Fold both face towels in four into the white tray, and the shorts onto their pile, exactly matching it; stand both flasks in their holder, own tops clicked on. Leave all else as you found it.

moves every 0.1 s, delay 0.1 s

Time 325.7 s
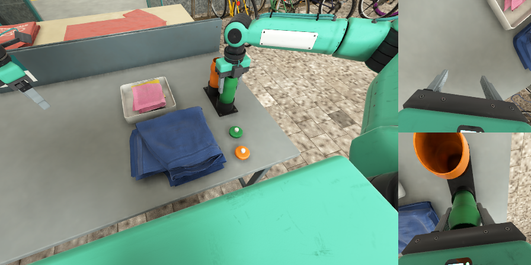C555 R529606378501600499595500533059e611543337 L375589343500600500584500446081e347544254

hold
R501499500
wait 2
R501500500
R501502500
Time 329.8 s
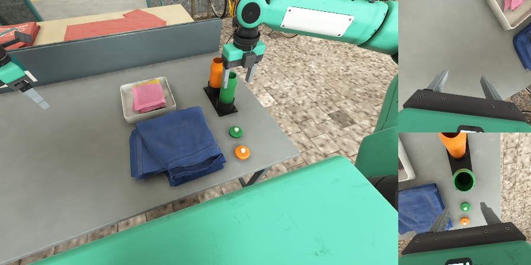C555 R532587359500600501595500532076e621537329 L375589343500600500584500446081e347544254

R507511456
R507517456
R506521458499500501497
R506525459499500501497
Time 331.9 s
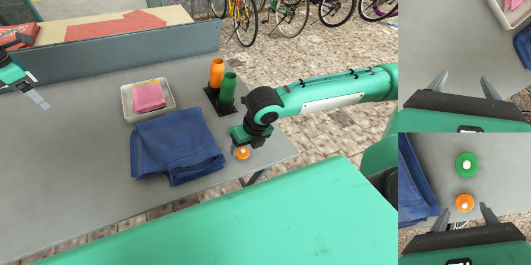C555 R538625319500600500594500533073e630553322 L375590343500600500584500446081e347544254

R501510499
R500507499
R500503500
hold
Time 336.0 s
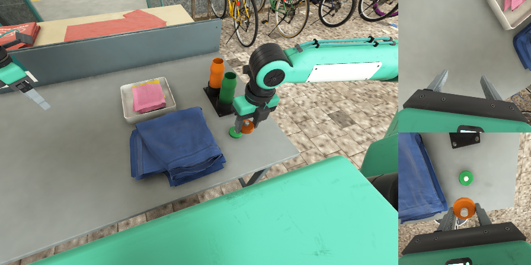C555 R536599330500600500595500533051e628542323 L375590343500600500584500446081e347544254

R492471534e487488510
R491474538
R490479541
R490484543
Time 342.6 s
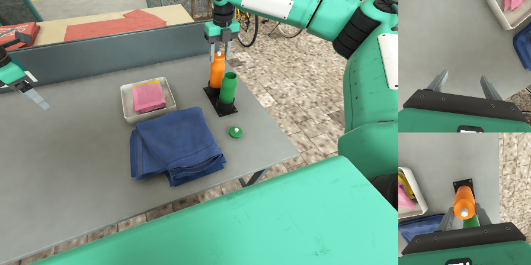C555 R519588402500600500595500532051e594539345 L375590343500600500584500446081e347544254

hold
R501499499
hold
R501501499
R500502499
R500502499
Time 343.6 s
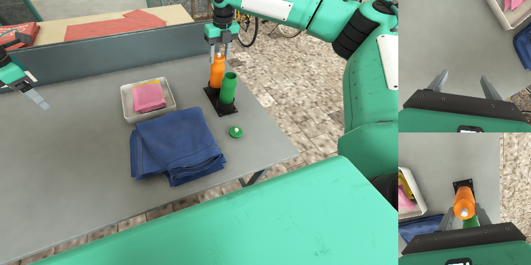C555 R519590402500600500595500532051e594539345 L375590343500600500584500446081e347544254

R500503498
R500499499
hold
hold
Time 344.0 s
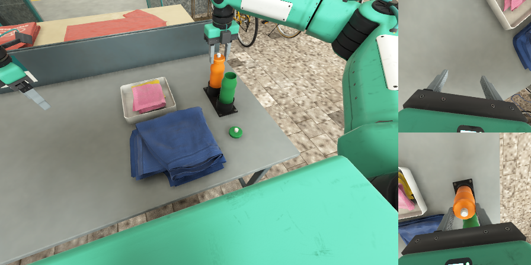C555 R519590402500600500595500532051e594539345 L375590343500600500584500446081e347544254

hold
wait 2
R501499499500500500523
hold
hold
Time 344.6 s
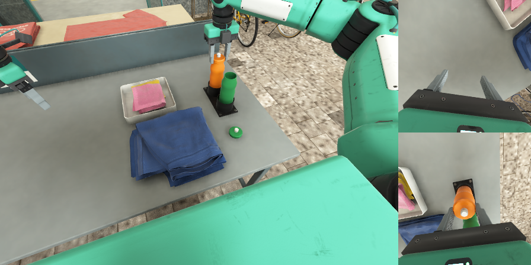C555 R519590402500600500595500532067e594539345 L375590343500600500584500446081e347544254

hold
hold
hold
R500492499
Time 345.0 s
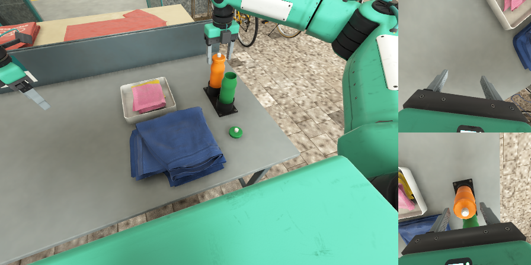C555 R519589402500600500595500532074e594539345 L375590343500600500584500446081e347544254

R500485499
R500481499500499500500
R500481499
R500482499
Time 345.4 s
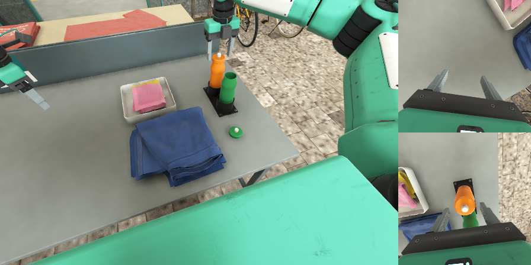C555 R519584402500600500595500533074e593537345 L375590343500600500584500446081e347544254

R500484499
R500489499
hold
hold
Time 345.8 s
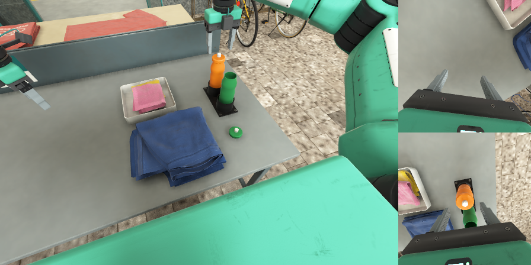C555 R519578402500600500594500533074e593535345 L375590343500600500584500446081e347544254

hold
R504500489
R507500478
R511500467e521499491
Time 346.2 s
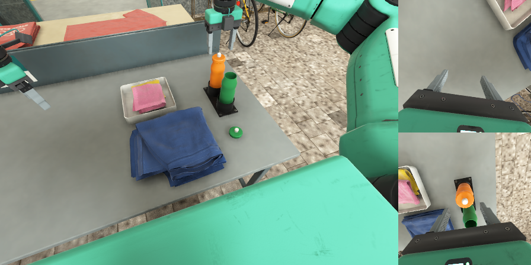C555 R520579397500600500594500533074e596536344 L375590343500600500584500446081e348544254

R512501460e526500488
R513502457e527502487
R513503456e525504487
R513504455e525504486
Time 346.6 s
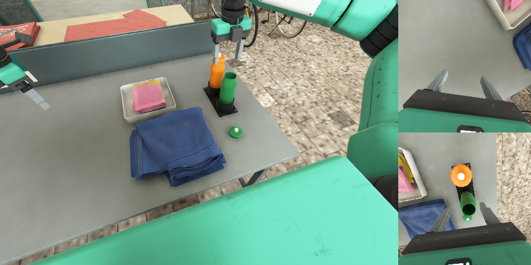C555 R525580381500600501595500533074e608536338 L375590343500600500584500446081e347544254

R514506454e525504485
R514507454499500501500
R513509454
R512511458
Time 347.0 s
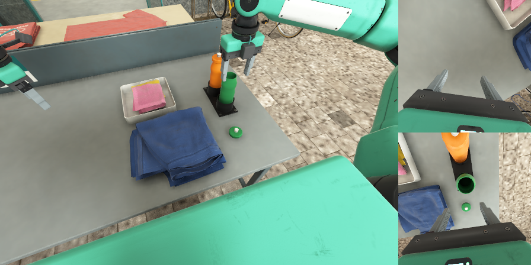C555 R531583361499600501595500533074e619538331 L375590343500600500584500446081e347544254

R510514462
R509520468
R508527473
R507536478e507512494
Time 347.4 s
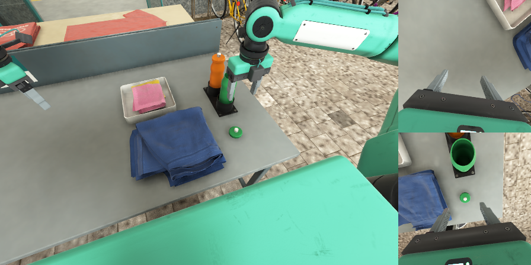C555 R535592348500600500595500533074e625542326 L375590343500600500584500446081e347544254

R505542483e505511496
R503544489
R501542494
R501537497
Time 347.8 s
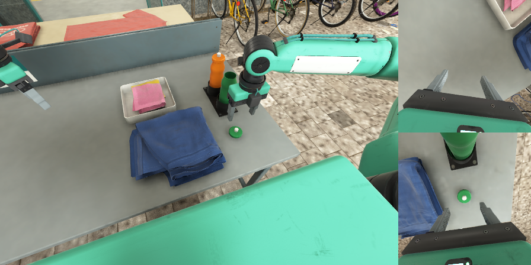C555 R536610343500600500595500532074e627548325 L375589343500600500584500446081e347544254

R501531498
R500524499
R500517499
R500509499
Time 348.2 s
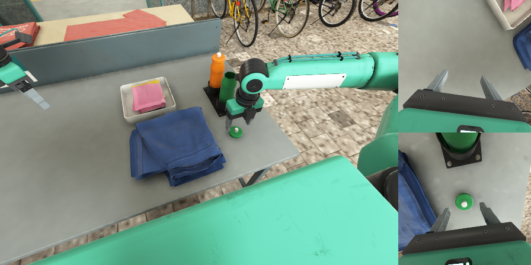C555 R536621343500600500595500533074e626552326 L375589343500600500584500446081e347544254

hold
hold
hold
R501502499
R501506499
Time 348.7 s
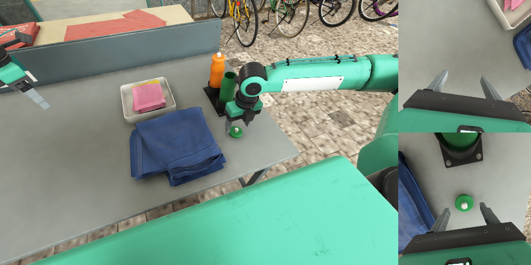C555 R536623343500600500595500533074e626553326 L375589343500600500584500446081e347544254

R500509498
R500511498
R500511498
R500509498
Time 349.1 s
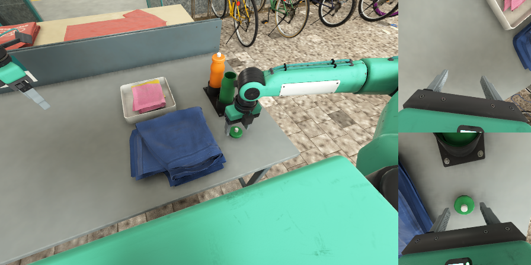C555 R536627343500600500595500532074e626555326 L375589343500600500584500446081e347544254

R500506498
R500504499
hold
R501501499
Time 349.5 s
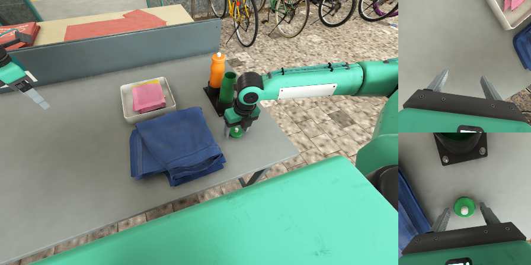C555 R536629342500600500595500532074e626555326 L375589343500600500584500446081e347544254

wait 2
R500499499
R500500499
R500501499
R500502499
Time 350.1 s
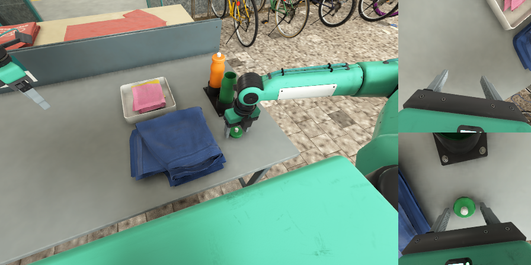C555 R536630342500600500595500532074e626556326 L375589343500600500584500446081e347544254

R500503499
R500503499
R500502499
R500499499
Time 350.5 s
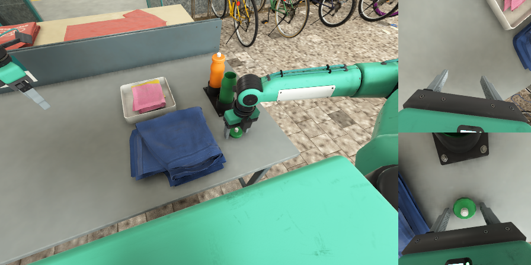C555 R536631342500600500595500532073e626556326 L375589343500600500584500446081e347544254

hold
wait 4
R500499500500500500460
R500499500500500500460
R500499499500500500460
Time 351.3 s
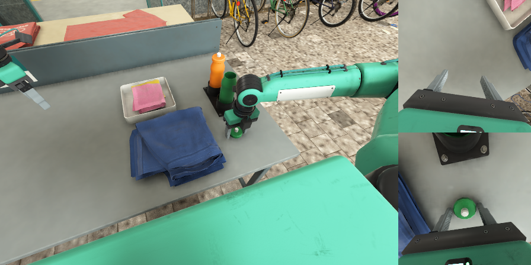C555 R536631342500600500595500532051e625556326 L375589343500600500584500446081e347544254

R501499499500500500490
R501499499500500500490
R500499499500500500490
R500499499
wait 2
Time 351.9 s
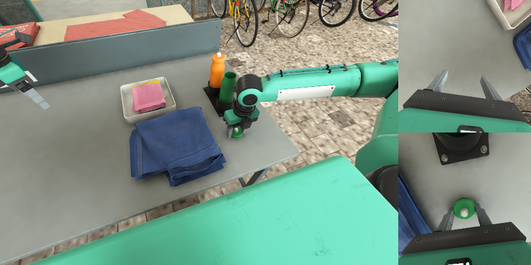C555 R536631342500600500595500532051e625556326 L375589343500600500584500446081e347544254

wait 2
R500489499
R500478500
R500466500
R499459501
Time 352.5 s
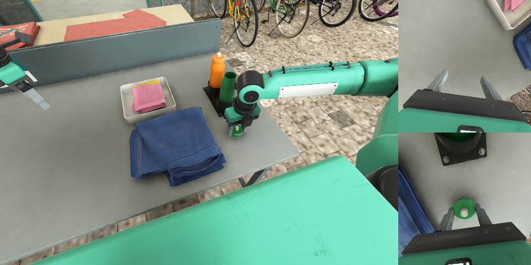C555 R536625342500600500595500533051e626554326 L375589343500600500584500446081e347544254

R499455503500500499500
R499455505e498484502
R498455508e496481503
R498457512
